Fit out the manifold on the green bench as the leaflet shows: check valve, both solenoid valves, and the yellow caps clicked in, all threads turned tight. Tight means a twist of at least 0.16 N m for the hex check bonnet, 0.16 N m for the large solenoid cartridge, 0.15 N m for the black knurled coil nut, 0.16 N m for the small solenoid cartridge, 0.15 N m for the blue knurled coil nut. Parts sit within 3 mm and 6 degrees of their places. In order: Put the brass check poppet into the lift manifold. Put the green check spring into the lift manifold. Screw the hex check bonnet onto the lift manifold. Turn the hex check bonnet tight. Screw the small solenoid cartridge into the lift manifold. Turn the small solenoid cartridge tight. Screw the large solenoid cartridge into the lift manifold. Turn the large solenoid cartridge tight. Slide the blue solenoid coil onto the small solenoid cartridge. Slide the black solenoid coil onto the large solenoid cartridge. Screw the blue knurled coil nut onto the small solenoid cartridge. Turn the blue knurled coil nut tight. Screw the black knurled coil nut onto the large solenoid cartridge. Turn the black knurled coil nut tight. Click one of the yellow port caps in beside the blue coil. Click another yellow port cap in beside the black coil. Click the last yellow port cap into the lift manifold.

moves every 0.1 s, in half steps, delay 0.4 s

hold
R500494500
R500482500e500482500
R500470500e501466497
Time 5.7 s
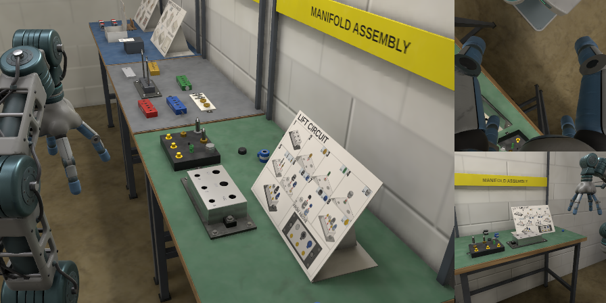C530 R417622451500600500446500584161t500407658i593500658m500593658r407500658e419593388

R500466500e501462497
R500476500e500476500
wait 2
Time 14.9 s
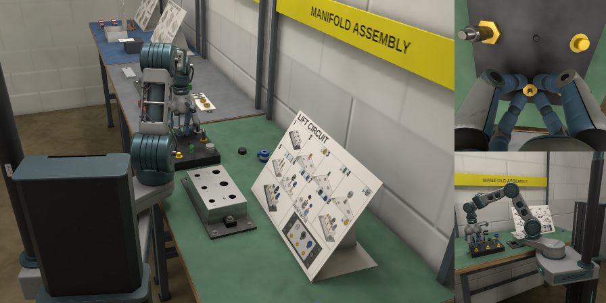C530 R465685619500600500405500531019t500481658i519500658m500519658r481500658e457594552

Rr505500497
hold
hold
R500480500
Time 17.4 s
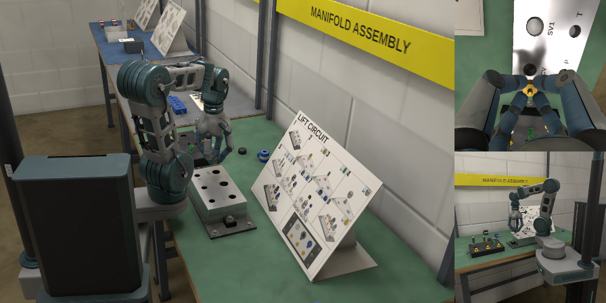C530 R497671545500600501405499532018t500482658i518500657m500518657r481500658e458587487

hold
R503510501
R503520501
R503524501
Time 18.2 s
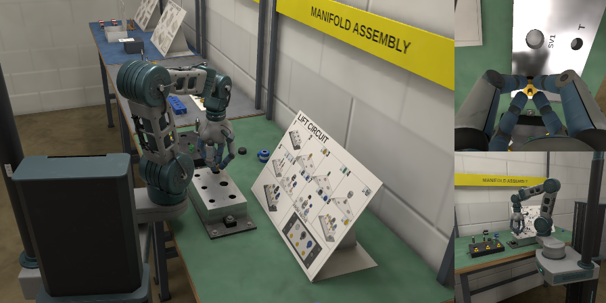C530 R498675543500600500405500532018t500482658i518500657m500518657r481500658e458587487

hold
Rt500502499i498500499m500498499r502500499
Rt500501500i499500500m500501500r499500500
Rt500498500i502500500m500502500r498500500
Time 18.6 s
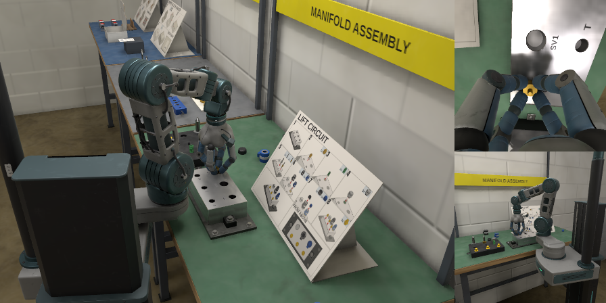C530 R498678543500600500405500532018t500482658i518500657m500519657r481500658e459587488

Rt500495500i504500500m500504500r496500500
Rt500492500i507500500m500506500r494500500
Rm500505500r495500500
Rt500497500r497500500
Ri501500500
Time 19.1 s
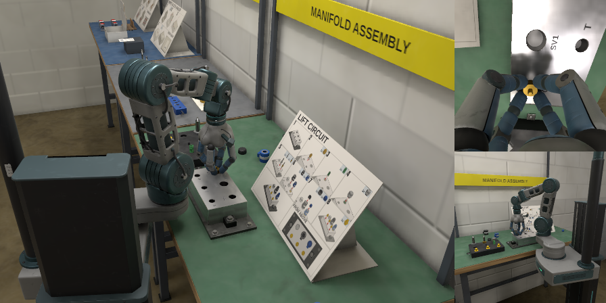C530 R498678543500600500405500532021t500481658i519500658m500521658r479500658e459587488

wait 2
R494486510
R487474526
R472474554
R460482577
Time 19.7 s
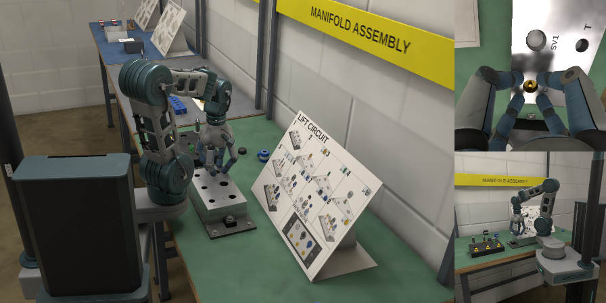C530 R498678543500600500405500532033t500474658i526500658m500526658r474500658e459587488

R452490592
R450494596
R449496599
R449500599
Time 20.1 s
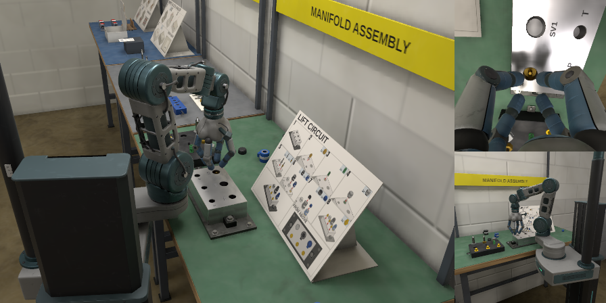C530 R495674548500600500405500532033t500474658i526500658m500526658r474500658e459587490

R452504592
R457506583502500499500
R467510561
R480514538
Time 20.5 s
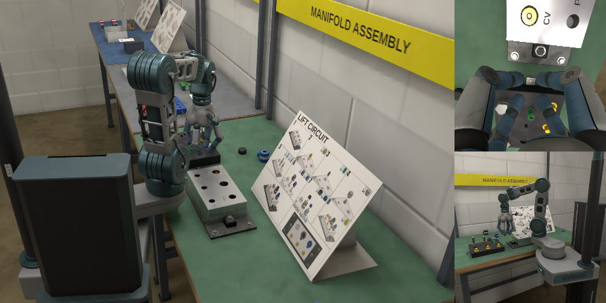C530 R485672568500600499405500532033t500474658i526500658m500526658r474500658e461586504

R492510518
hold
hold
hold
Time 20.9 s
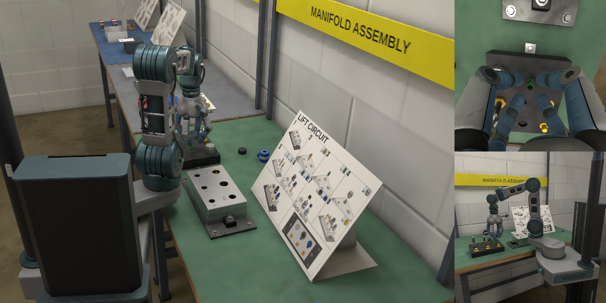C530 R476674585500600499405501532033t500474658i526500658m500526658r474500658e460586519

R500518500
R498536501
R498540501
R498532501
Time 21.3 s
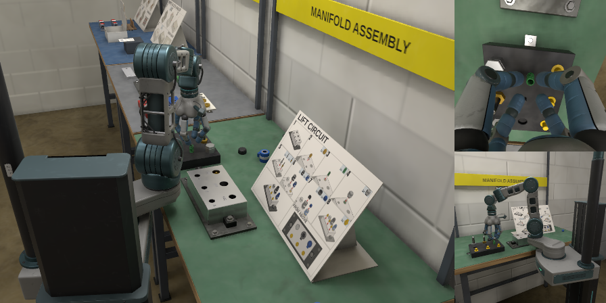C530 R475675588500600500405500532033t500474658i526500658m500526658r474500658e460586521

R499518498
hold
hold
Rt500506500i494500500m500494500r506500500
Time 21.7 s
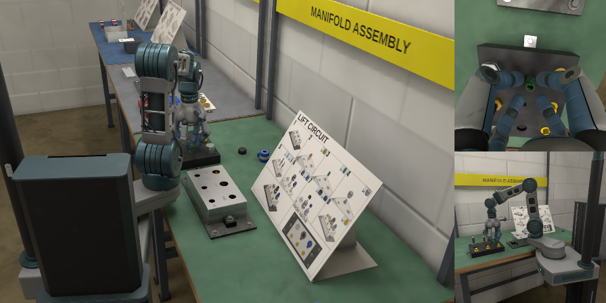C530 R475681588500600500405500532033t500474658i526500658m500526658r474500658e461586523

hold
Rt500506500i494500500m500494500r506500500
Rt500506500i494500500m500494500r506500500
Rt500506500i494500500m500494500r506500500
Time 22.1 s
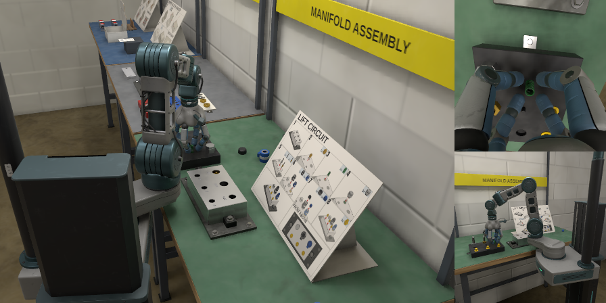C530 R475683588500600500405500532033t500474658i526500658m500526658r474500658e461586524

Rt500506500i494500500m500494500r506500500
Rt500506500i494500500m500494500r506500500
Rt500502498i497500498m500497498r503500498
Rt500504497i494500496m500494496r506500496
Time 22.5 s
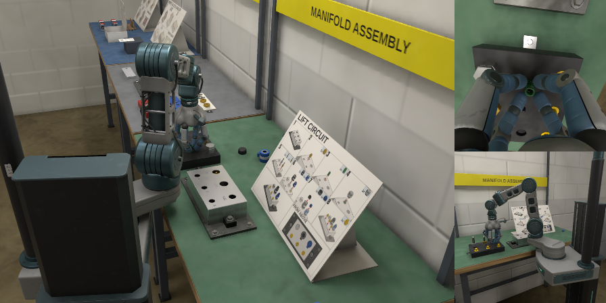C530 R475683588500600500405500532019t500481658i519500658m500519658r481500658e461586524

hold
Ri495500497r505500497
Rm500495498
hold
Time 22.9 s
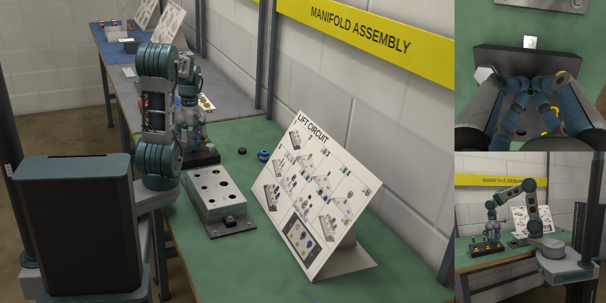C530 R475683588500600500405500532012t500485659i515500659m500516659r484500659e461586524

hold
R500478500
R503458496
R513452477
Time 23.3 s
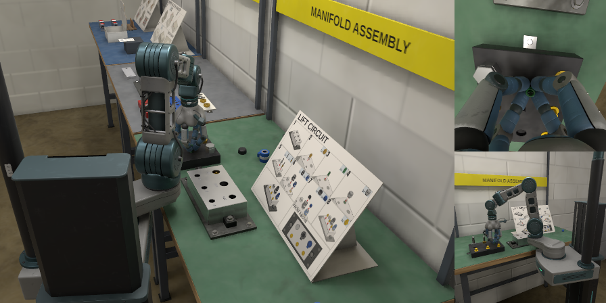C530 R475683588500600500405500532011t500486657i515500657m500516657r485500657e461586524

R524460453
R540470423500498500500
R553478401
R559486388498498501500e503502405
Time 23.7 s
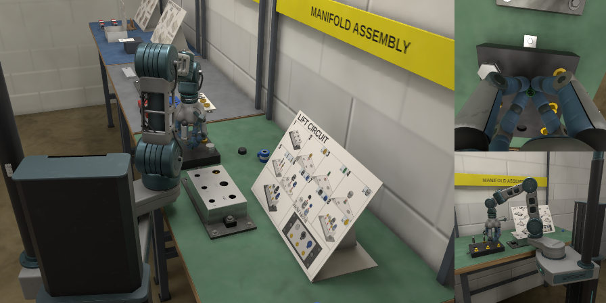C530 R475679588500600500405500532011t500486657i515500657m500516658r485500657e460586522

R558490386498498501500
R556496390
R552500399
R541508421
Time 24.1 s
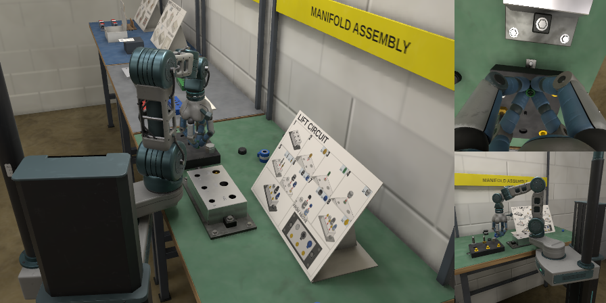C530 R483672573501600501405500531011t500486657i515500657m500516658r485500657e460586507

R529512448
R513510477
R503502494499498498500
hold
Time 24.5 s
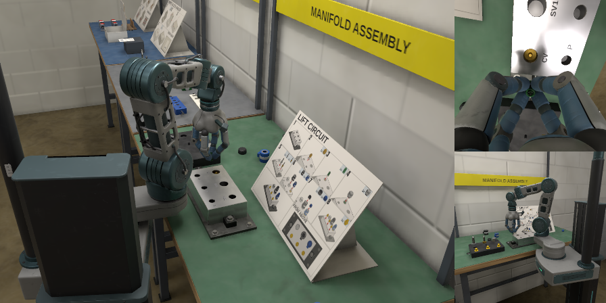C530 R495671550500600501405500530011t500486657i515500657m500516658r485500657e459587490

hold
hold
R500510500
R500518500
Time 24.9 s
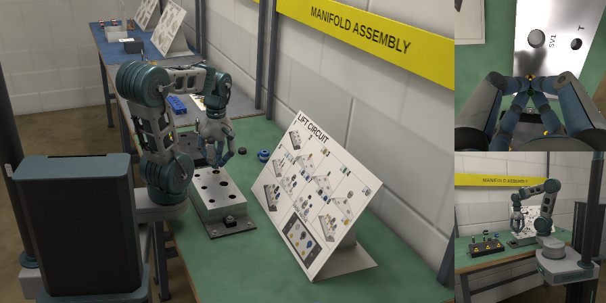C530 R498672543500600500404500530011t500486657i515500657m500516658r485500657e458587486

R500520500t500503499i495501498m500494497r505501498
R500518500
R500516500
R500512500
